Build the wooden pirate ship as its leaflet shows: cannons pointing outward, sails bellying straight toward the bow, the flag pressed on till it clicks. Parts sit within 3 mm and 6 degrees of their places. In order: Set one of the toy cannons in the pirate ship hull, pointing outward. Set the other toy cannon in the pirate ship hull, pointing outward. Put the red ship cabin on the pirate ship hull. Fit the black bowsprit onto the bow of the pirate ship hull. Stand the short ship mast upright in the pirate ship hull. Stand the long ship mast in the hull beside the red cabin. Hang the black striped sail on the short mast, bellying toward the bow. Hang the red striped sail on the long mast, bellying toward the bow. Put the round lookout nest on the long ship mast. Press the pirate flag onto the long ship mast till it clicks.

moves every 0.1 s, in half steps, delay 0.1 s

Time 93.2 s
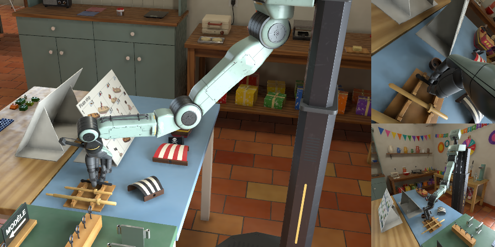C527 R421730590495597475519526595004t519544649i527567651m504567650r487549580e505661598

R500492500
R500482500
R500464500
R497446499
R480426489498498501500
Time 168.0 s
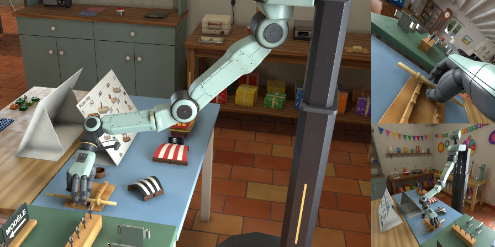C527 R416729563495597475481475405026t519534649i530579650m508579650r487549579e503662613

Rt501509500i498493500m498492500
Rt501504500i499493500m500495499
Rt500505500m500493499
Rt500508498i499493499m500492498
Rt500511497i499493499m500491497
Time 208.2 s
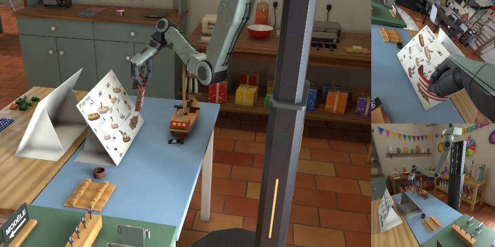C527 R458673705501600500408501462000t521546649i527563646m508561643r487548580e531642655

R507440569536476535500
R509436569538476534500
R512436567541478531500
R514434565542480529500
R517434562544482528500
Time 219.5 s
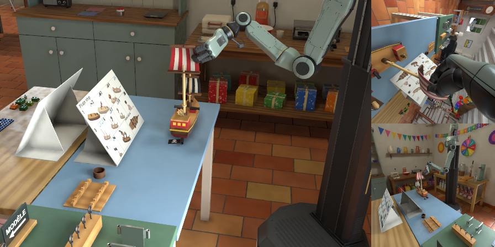C527 R515649716418549530477520405000t521546649i527563646m508561643r487548580e631645684

R500504500
hold
hold
hold
R502512499499500503500
R503528501
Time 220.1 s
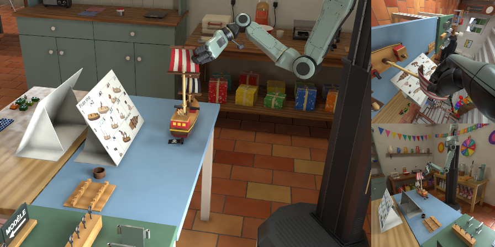C527 R515650716418549530477520405000t521546649i527563646m508561643r487548580e632645683

R503540501
R503546501
R503548501
R503548501
R503548501
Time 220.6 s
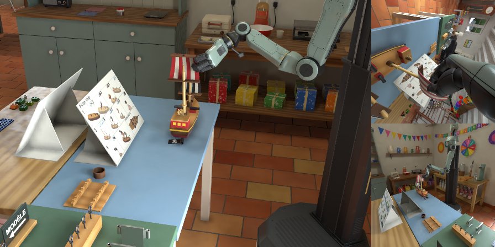C527 R515660716418548530477519405000t521546649i527563646m508561643r487548580e635646681

R503546501
R501542502
R501538502
R503534501
R503528501
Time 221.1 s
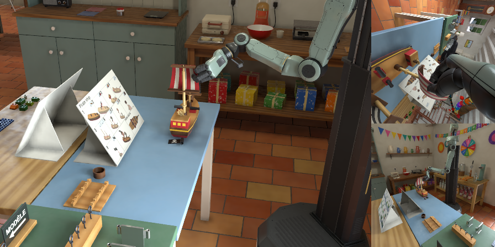C527 R516673717418548530476519405000t521546649i527563646m508561643r487548580e637646680

R501522502
R500518500
R500512500
R502508499
hold
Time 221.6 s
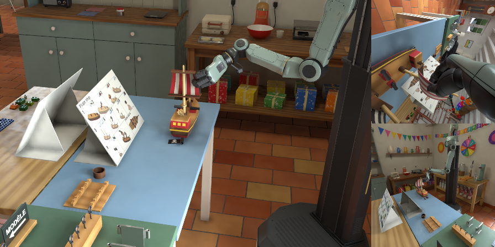C527 R516679717418548530476519405000t521546649i527563646m508561643r487548580e638646680

hold
hold
R500512500
R500526500501502502500
R502530499
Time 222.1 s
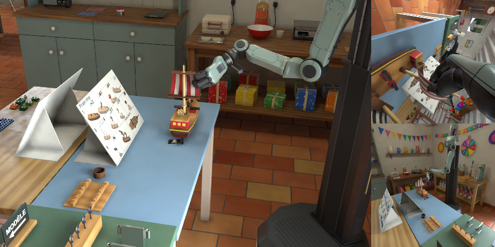C527 R516680717418548530476519405000t521546649i527563646m508561643r487548580e638646680

R503530501500500500500
R503522501
R501514502
R502514506494500502500
R505518511490500503500
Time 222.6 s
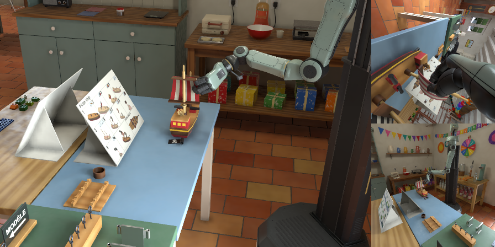C527 R516687717417548531476519405000t521546649i527563646m508561643r487548580e638647680

R505516511491500505500
R505510509493500504500
hold
R500502500
hold
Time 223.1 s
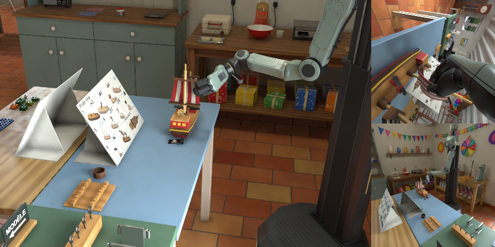C527 R517690720416547527475511404000t520546649i527563646m508561643r487548580e638646681

hold
Rt498504499i500493498m499496499
Rt499501499i500498499m499499499
Rt500501500i500501500m500501500
Rt501502499i500502500
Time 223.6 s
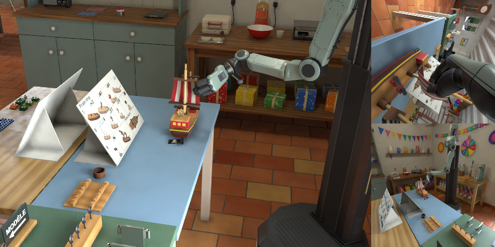C527 R517690720416547527475512404000t520543650i527562646m507561643r487548580e638646681

Rt501502499i500502500m501502500
Rt500501499
Rt500498499i500503500m500503500
Rt500492500i500511502m500509503
Rt499486499i502519503m501516505
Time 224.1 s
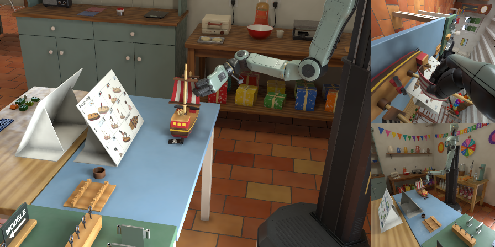C527 R517690720416547527475512404004t520542649i527566646m508565643r487548580e638646681

Rt499490500i502515503m500514505
Ri503508502
Ri502501501m499503502
hold
Rt500501500i501498500m500500501
Ri500498500
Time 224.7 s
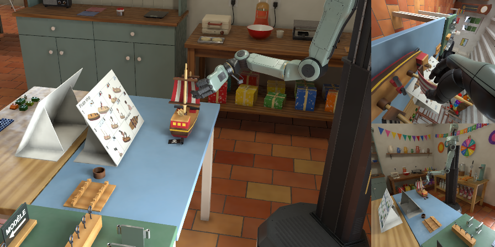C527 R517690720416547527475512404032t519531649i530582650m508581650r487548580e638646681

Ri500498500
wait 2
R506498498
R516494497
R532486494
R545476490
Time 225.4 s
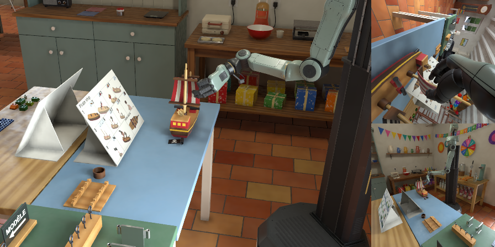C527 R520689719416547527475512404030t519532649i530581650m508581650r487548580e639647680

R552458471499498498500
R551442449499496496500
R528430429500496494500
R501424414500494492500
R470430409500494492500
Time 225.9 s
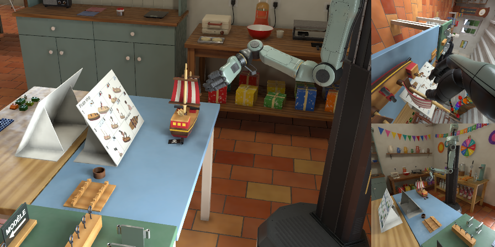C527 R531675706417550525478513403030t519532649i530581650m508580650r487548580e650648672

R449440409498494492500
R437444411
R434446407497496499500
R435448405496496501500
R437450404496496501500
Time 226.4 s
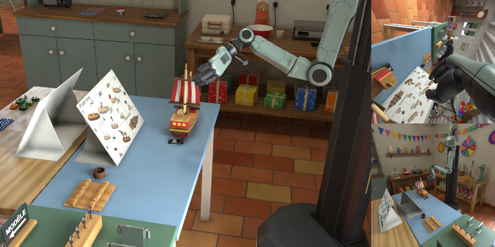C527 R516659681419555522482513402030t519532649i530581650m508580650r487548580e643648672

R436456402494496502500
R434460401493496504500
R434462401493496504500
R438464400493496504500
R437468398493496504500
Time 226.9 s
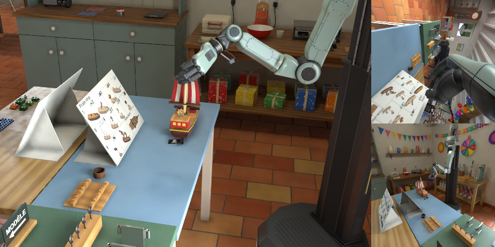C527 R499648654418554518484508402030t519532649i530581650m508580650r487548580e628645671

R438472400493496504500
R444478406494496506500
R451482417494496506500
R462486430495496504500
R470488444
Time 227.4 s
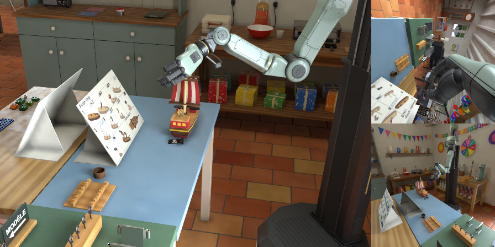C527 R484641629416552513486502401030t519532649i530581650m508580650r487548580e613640663

R478494463496498501500
R486496475
R495496489499498503500
R499500496
hold
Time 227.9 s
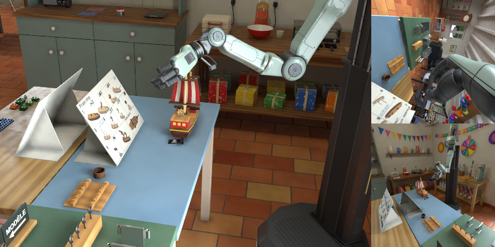C527 R480640621415551511487500401030t519532649i530581650m508580650r487548580e608637660

R500500500
hold
Rt500495501i500507502m500496497
Rt500482503i497521503m498481483
Rt500470502i494534501m499475464
Rt501466499i491534497m500479453
Rt500473496i493522495m502492461
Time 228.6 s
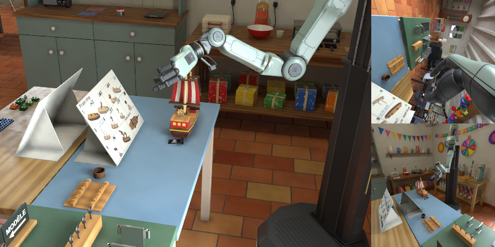C527 R480640621415551511487500401049t519514652i528603653m506561630r487548580e608637660

Ri495510497m501497481
Rt500493498m500499493
Rm500500497
hold
hold
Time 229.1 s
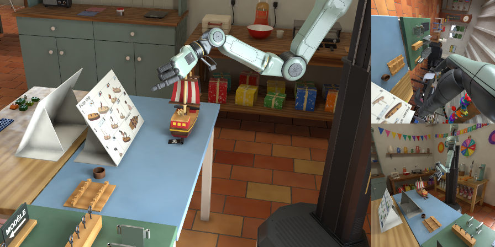C527 R480640621415551511487500401082t519487647i520625648m508552591r487548580e608637660

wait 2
B506500500
B519500500
B533500500
B542500499
B543500499
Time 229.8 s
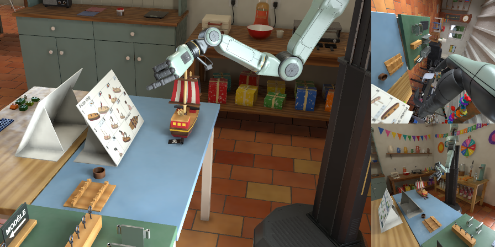C527 R474639619415551511487500401083t520487647i520625648m508552590r487548580e601637657

B538500499
B527500500
B513500500
hold
hold
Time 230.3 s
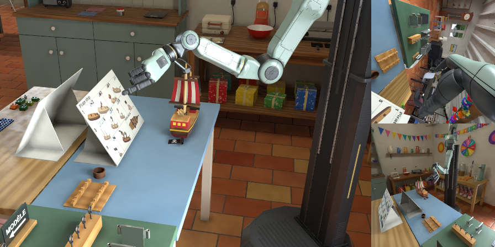C527 R456640612415552511487500401083t520487647i520625648m508552590r487548580e585637651

hold
hold
hold
hold
hold
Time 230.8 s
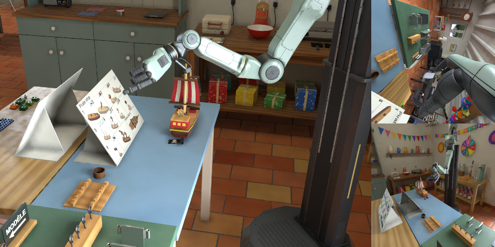C527 R456640613415551511487500401083t520487647i520625648m508552590r487548580e585637652

hold
hold
hold
hold
hold
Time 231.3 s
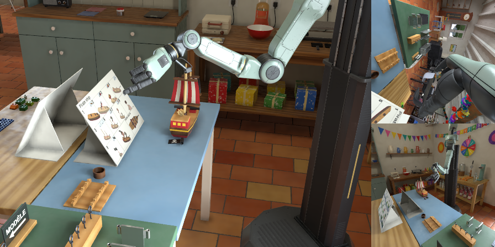C527 R456640613415551511487500401083t520487647i520625648m508552590r487548580e585637652

hold
hold
hold
hold
hold
